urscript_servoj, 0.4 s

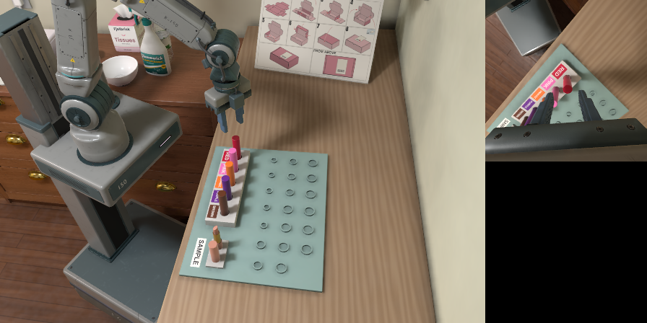R joints -20 8 3 121 0 50 43, 418 151 158, 1 1 -100, 34 94 1, 42. Torso joints 515. Camera 927 -548 912, -39 57 -72, 86 51 -6
servoj([-0.3552, 0.1465, 0.0458, 2.1172, -0.0046, 0.8672, 0.7543])
rq_move(159)
set_torso([0.515])

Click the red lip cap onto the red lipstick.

servoj([-0.3549, 0.0469, 0.0491, 2.1369, 0.0014, 0.9488, 0.7544])
